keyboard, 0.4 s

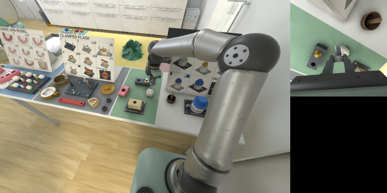R 46 504 498, -3 100 -1, 38 0 -93, 26. Camera 604, 0 80 60, 100 0 0

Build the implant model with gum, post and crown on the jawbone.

> a37 r24 s44 k12 q23 j15 x14
